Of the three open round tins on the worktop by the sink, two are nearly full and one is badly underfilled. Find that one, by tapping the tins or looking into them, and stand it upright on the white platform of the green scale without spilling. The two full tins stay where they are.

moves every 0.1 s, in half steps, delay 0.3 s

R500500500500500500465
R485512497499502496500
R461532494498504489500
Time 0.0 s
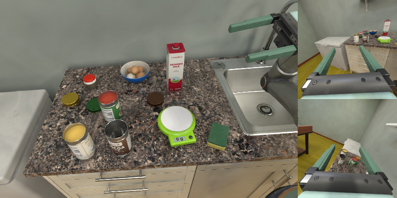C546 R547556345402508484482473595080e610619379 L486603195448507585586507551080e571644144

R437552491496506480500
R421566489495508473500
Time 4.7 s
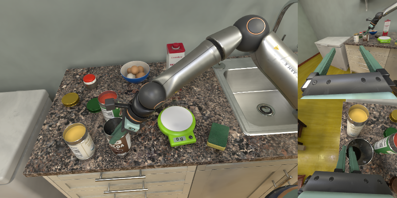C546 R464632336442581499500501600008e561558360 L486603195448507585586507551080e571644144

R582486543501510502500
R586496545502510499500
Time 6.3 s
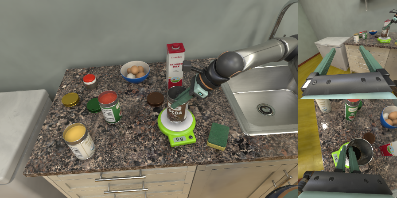C546 R516625363443581516527500596008e615587382 L486603195448507585586507551080e571644144

R500502500
R500506500
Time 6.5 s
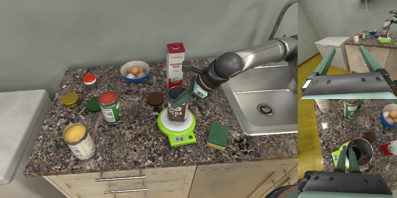C546 R516626363444581516528501596008e615587382 L486603195448507585586507551080e571644144

R502510499
R502510499
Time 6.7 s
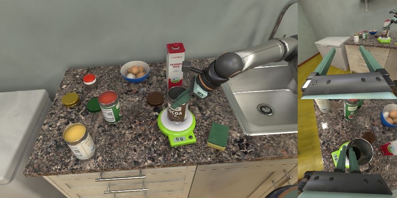C546 R516626363444581516528500596008e615587382 L486603195448507585586507551080e571644144

R500510500
R500510500
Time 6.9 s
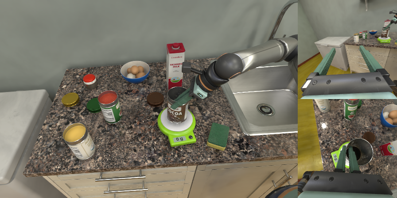C546 R516627363444581517528500596008e615587382 L486603195448507585586507551080e571644144

R500498500
hold
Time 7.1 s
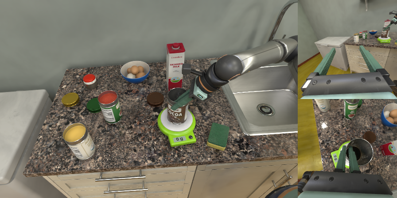C546 R516628363444581516528500596008e615587382 L486603195448507585586507551080e571644144

hold
hold
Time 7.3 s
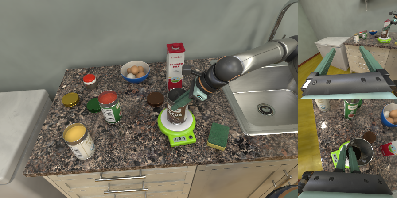C546 R516629363443581517528499596008e615587382 L486603195448507585586507551080e571644144

hold
hold
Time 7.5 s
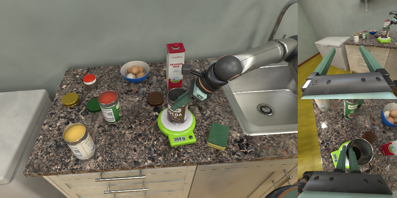C546 R516628363444581517528500596008e615587382 L486603195448507585586507551080e571644144

R500500500500500500540
R500500500500500500540
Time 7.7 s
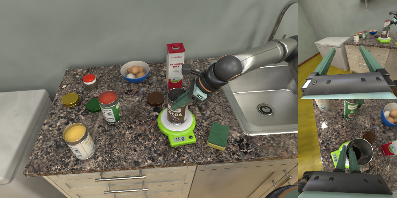C546 R516628363444581516528500596008e615587382 L486603195448507585586507551080e571644144

R502502499500500500536
hold
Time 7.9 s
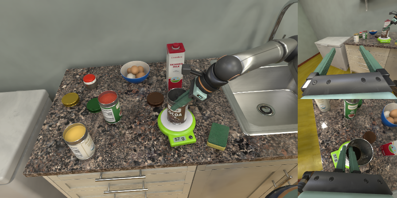C546 R516628363444581516528500596008e615587382 L486603195448507585586507551080e571644144

hold
R500500500
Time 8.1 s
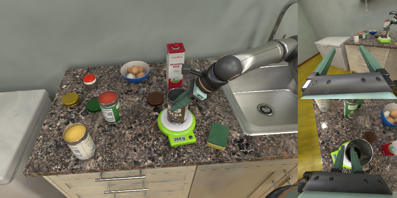C546 R516628363444581516528500596022e615587382 L486603195448507585586507551080e571644144

R500498500
R509484498
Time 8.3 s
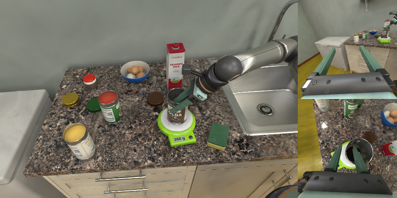C546 R516629363444581516528500596040e615588382 L486603195448507585586507551080e571644144

R522464494
R538440489
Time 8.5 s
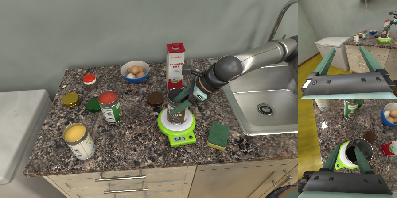C546 R516629363444581516528500596049e615588382 L486603195448507585586507551080e571644144

R549422487
R558412484
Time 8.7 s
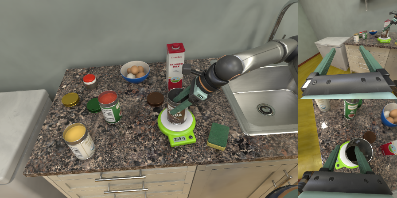C546 R517627363444581516528500596049e615588382 L486603195448507585586507551080e571644144

R559412483
R551426485
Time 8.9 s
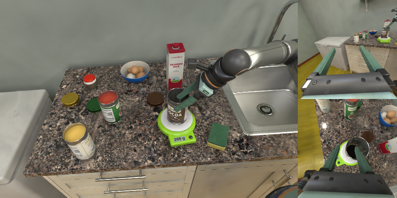C546 R521621361443581516528500596049e616591382 L486603195448507585586507551080e571644144

R541444489
R523466493
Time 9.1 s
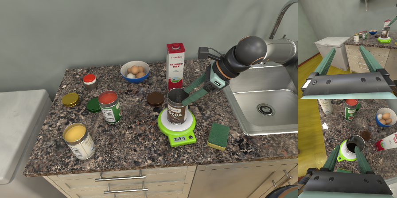C546 R527611360443581516528500596049e617593382 L486603195448507585586507551080e571644144

R509486498
hold
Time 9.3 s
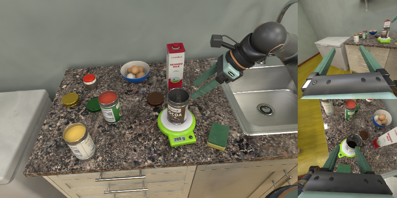C546 R532603358443581516528500596049e617591382 L486603195448507585586507551080e571644144

hold
hold
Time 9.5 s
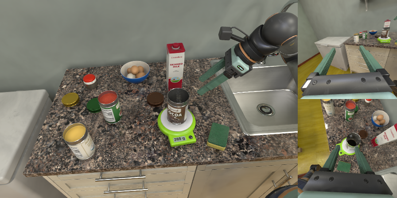C546 R535599357443581516528500596049e618590382 L486603195448507585586507551080e571644144

hold
hold
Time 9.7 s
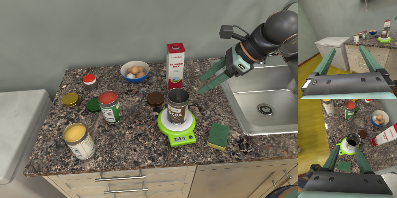C546 R535599357443581516528500596049e618589382 L486603195448507585586507551080e571644144

hold
hold
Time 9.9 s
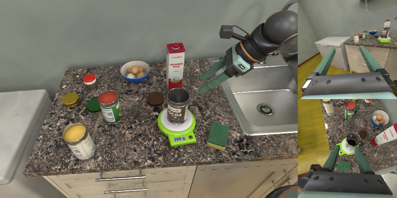C546 R535599357443581516528500596049e618589382 L486603195448507585586507551080e571644144

hold
hold
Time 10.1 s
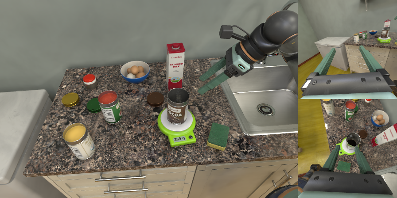C546 R535599357444581516528500596049e618589382 L486603195448507585586507551080e571644144

hold
hold
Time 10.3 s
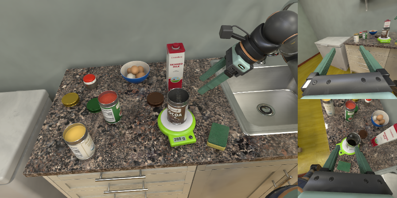C546 R535599357444581516528500596049e618589382 L486603195448507585586507551080e571644144

hold
hold
